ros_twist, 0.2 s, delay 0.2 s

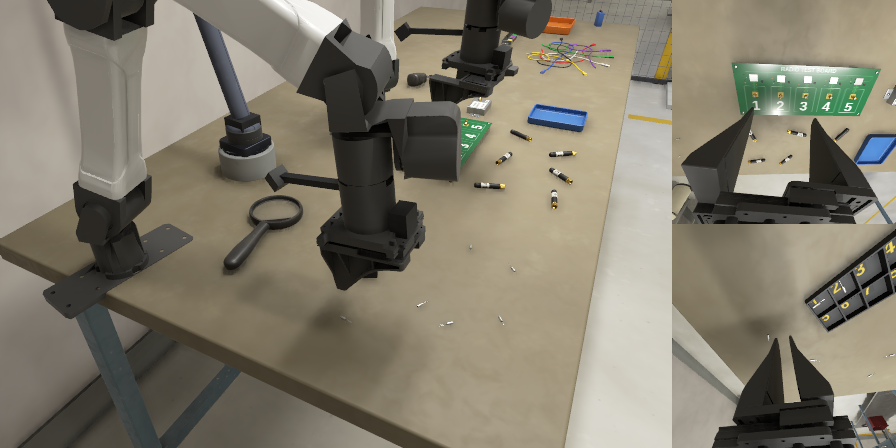R 355 -176 41, 12 2 -99, -15 99 0, 15. L 265 241 107, -3 4 -100, -1 100 4, 75. Camera 633 -535 436, -51 64 -57, 79 62 -2

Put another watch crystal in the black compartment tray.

right_twist: {linear: {x: 0.014, y: -0.018, z: -0.017}, angular: {x: 0.00, y: 0.05, z: -0.11}}
right_gripper: {position: 0.015}
left_twist: {linear: {x: 0.000, y: 0.000, z: 0.000}, angular: {x: 0.00, y: 0.00, z: 0.00}}
left_gripper: {position: 0.075}
